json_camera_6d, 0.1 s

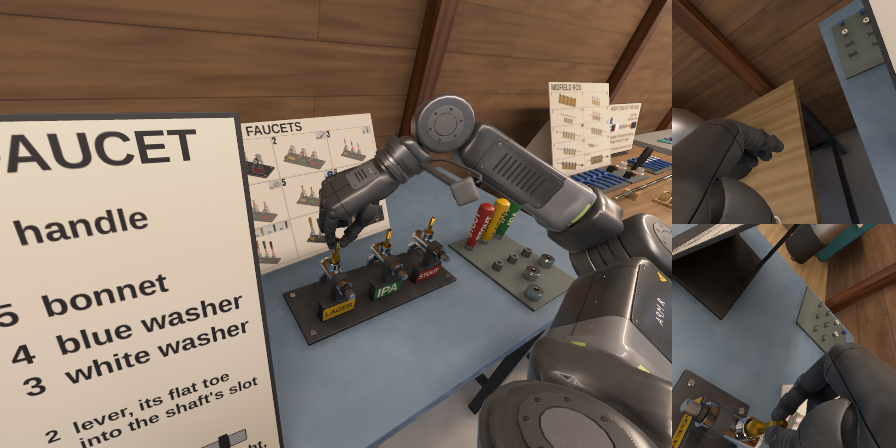R 4 28 462, -20 69 70, -92 11 -37, 0, tips 15 38 125, 16 56 126, 6 44 65, -10 42 58, -22 41 53. L -405 182 28, -10 82 57, 70 46 -55, 96, tips 15 12 123, 21 -106 124, 4 -106 125, -13 -107 122, -28 -104 102. Base. Head -45 29. Camera 442, 10 -82 -57
{"right": {"position": [0.004, 0.028, 0.462], "rotation": [0.330, 0.719, -0.612, -0.923, 0.111, -0.367], "gripper": 0.000, "thumb": [0.015, 0.038, 0.125], "index": [0.016, 0.056, 0.126], "middle": [0.006, 0.044, 0.065], "ring": [-0.010, 0.042, 0.058], "little": [-0.022, 0.041, 0.053]}, "left": {"position": [-0.405, 0.182, 0.028], "rotation": [0.711, -0.342, 0.614, 0.696, 0.464, -0.548], "gripper": 0.096, "thumb": [0.015, 0.012, 0.123], "index": [0.021, -0.106, 0.124], "middle": [0.004, -0.106, 0.125], "ring": [-0.013, -0.107, 0.122], "little": [-0.028, -0.104, 0.102]}, "base": [0.000, 0.000, 0.000], "head": [-0.778, 0.504]}

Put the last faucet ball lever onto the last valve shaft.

{"right": {"position": [0.004, 0.028, 0.462], "rotation": [0.313, 0.721, -0.618, -0.930, 0.100, -0.354], "gripper": 0.000, "thumb": [0.016, 0.047, 0.122], "index": [0.017, 0.046, 0.123], "middle": [0.006, 0.044, 0.065], "ring": [-0.011, 0.042, 0.057], "little": [-0.021, 0.041, 0.053]}, "left": {"position": [-0.405, 0.182, 0.029], "rotation": [0.711, -0.341, 0.615, 0.696, 0.464, -0.548], "gripper": 0.096, "thumb": [0.015, 0.012, 0.123], "index": [0.021, -0.106, 0.124], "middle": [0.004, -0.106, 0.125], "ring": [-0.013, -0.107, 0.122], "little": [-0.028, -0.104, 0.102]}, "base": [0.000, 0.000, 0.000], "head": [-0.776, 0.504]}
